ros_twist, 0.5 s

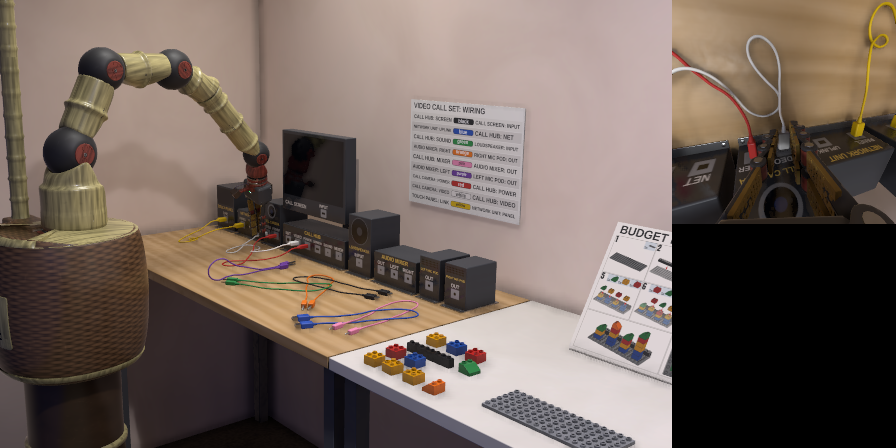R 742 175 852, 22 26 -94, 4 96 27, 18. Base. Camera -859 -1937 1451, 66 72 -21, 74 -68 0

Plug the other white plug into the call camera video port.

twist: {linear: {x: 0.003, y: -0.004, z: 0.010}, angular: {x: 0.02, y: 0.19, z: 0.06}}
gripper: {position: 0.033}
cmd_vel: {linear: {x: 0.000, y: 0.000}, angular: {z: 0.000}}
